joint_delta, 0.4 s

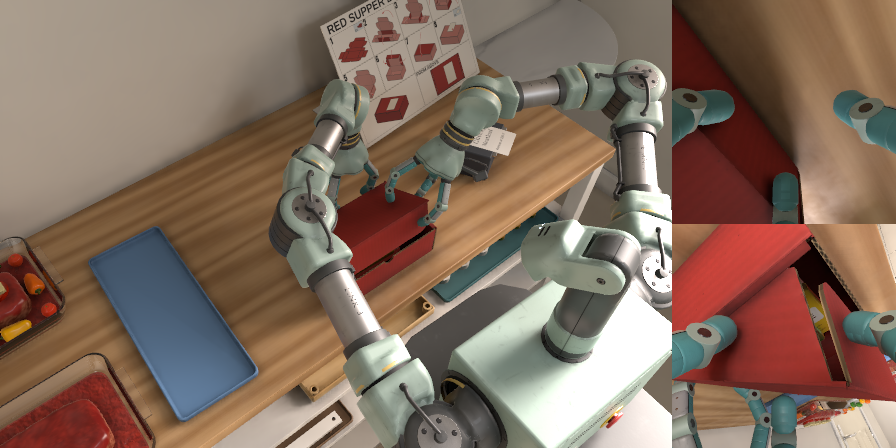R joints 112 48 -102 115 -79 67 111, 444 -98 118, 4 56 -83, -38 78 51, 69, tips 0 -41 147, 40 24 147, -35 20 147. L joints 104 -2 -100 55 -108 109 21, 580 -38 70, 0 0 -100, 100 1 0, 67, tips 0 42 147, 37 -21 146, -36 -19 146. Torso joints 275. Base. Camera -129 481 1058, 51 -36 -78, -58 -81 -1

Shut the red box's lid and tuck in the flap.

R571472445618296479703486t500498500i494494500m498501500 L500500500502500500499502i500500501m500495501 B500500500
